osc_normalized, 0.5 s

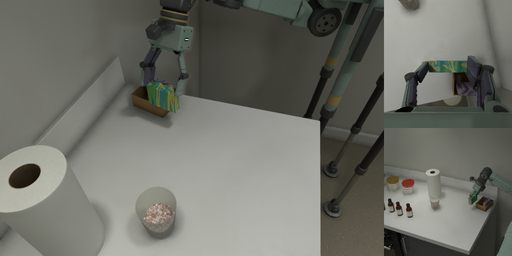R 609 576 131, 9 42 -90, 98 -21 -1, 81. Camera 367 1075 548, 22 -66 -72, -95 -30 -2

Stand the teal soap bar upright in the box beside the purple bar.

[0.352, -0.281, -0.006, 0.007, 0.002, -0.018, -0.23]
